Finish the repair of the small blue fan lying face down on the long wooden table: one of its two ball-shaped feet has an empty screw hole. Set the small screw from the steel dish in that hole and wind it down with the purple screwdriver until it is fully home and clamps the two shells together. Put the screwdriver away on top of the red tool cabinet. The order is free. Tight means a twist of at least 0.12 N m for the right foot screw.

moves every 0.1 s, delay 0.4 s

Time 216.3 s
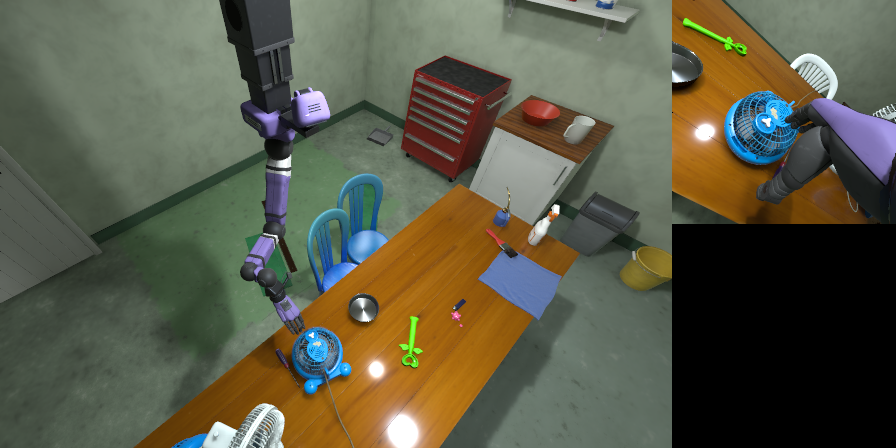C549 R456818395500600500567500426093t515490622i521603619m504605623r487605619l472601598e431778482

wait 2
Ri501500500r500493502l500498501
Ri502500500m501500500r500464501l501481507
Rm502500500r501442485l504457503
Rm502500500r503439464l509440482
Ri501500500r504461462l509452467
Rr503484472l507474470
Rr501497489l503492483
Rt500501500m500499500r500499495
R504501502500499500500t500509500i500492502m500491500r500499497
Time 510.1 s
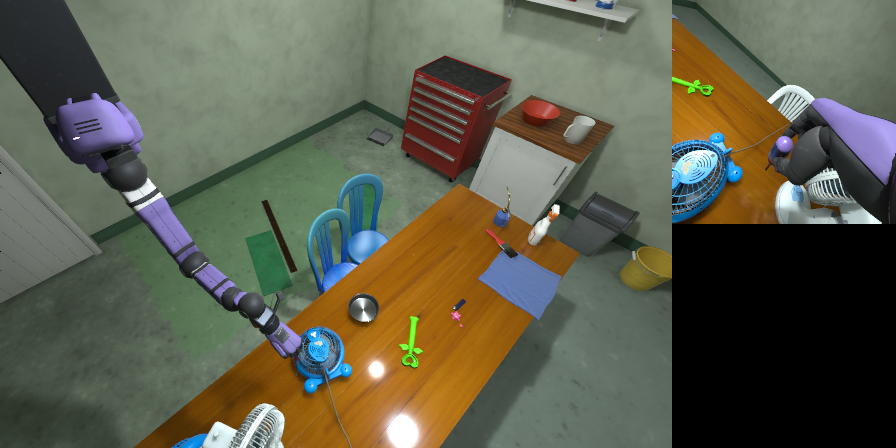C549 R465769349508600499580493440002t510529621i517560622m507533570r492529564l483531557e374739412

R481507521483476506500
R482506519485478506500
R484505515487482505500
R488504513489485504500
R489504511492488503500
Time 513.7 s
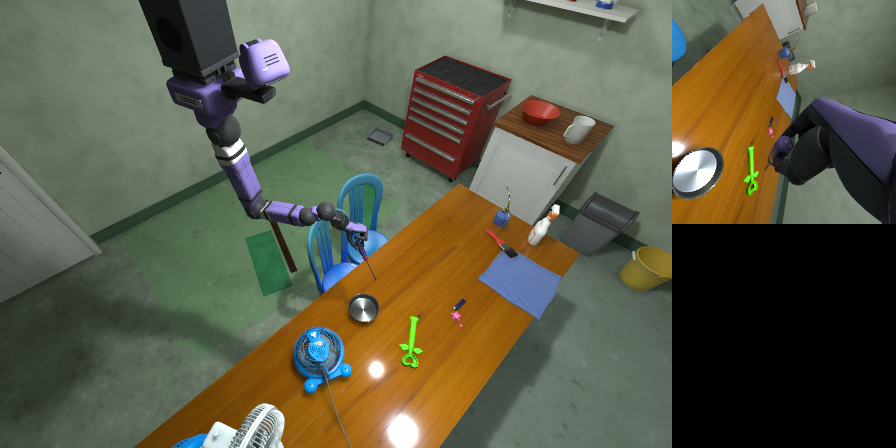C549 R530774462523587455589500545002t510529621i517560622m507533570r492529564l483531557e419748491

B534570540
B536569540
B538568540
B540566539
B542564539
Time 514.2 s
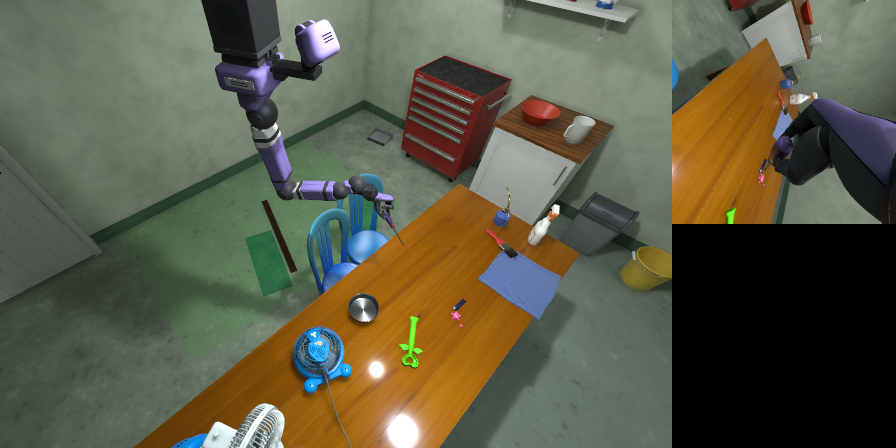C549 R563774506529587459582500557002t510529621i517560622m507533570r492529564l483531557e449748520

B543563539
B544561539
B545558538
B545555537
B545552536
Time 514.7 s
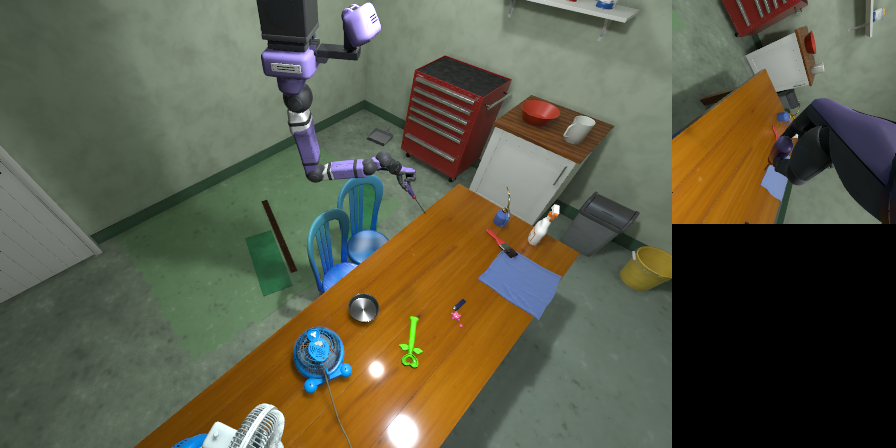C549 R595774552534587464573500569002t510529621i517560622m507533570r492529564l483531557e480748549

B545549535
B545547534
B544544533
B543540532
B542537531
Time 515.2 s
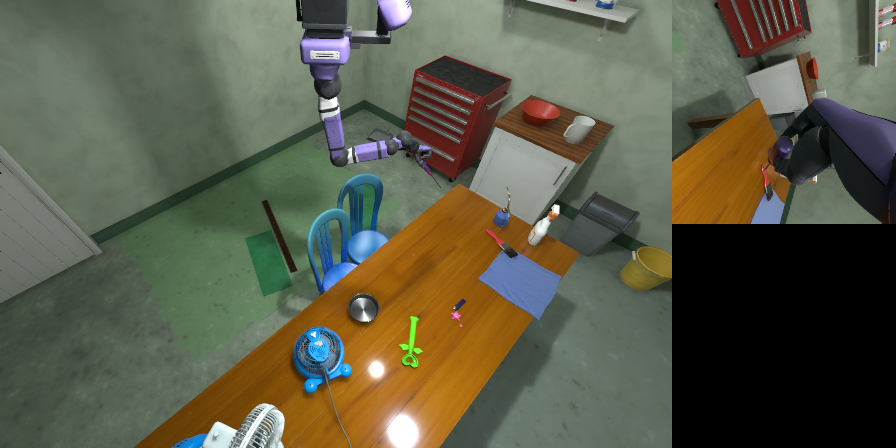C549 R622774596539587469562500578002t510529621i517560622m507533570r492529564l483531557e509748576

B540534529
B538531527
B536528525
B534525524
B532523522
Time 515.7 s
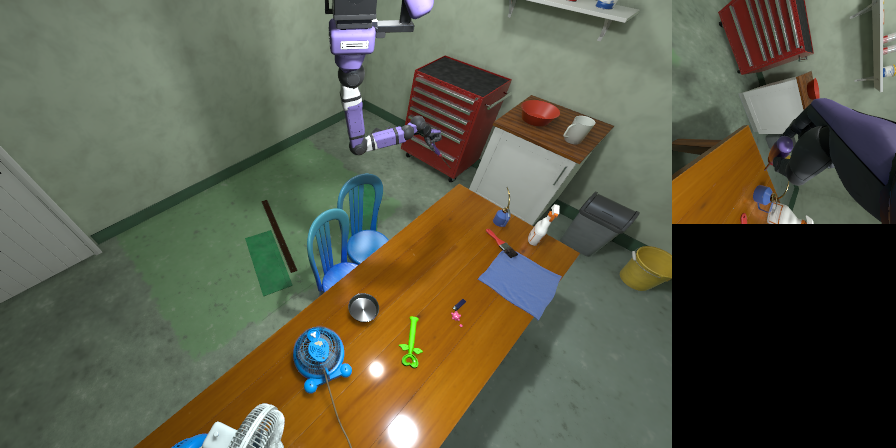C549 R643774632543587474552500585002t510529621i517560622m507533570r492529564l483531557e533748599

B529520520
B526518518
B523515516
B521513514
B518510512
